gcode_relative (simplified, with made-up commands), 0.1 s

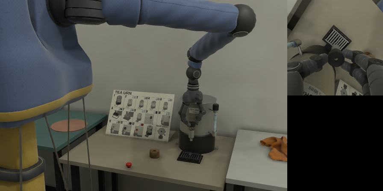R 760 -355 207, 1 1 -100, -71 71 0, 28, tips 0 -26 176, 15 25 178, -15 24 178. Base. Camera -774 -907 779, 85 46 -26, 48 -88 -1

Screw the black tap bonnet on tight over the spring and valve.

G91 G1 X0.1 Y0.0 Z-2.1 A0.0 B-0.2 C0.6 S12.9
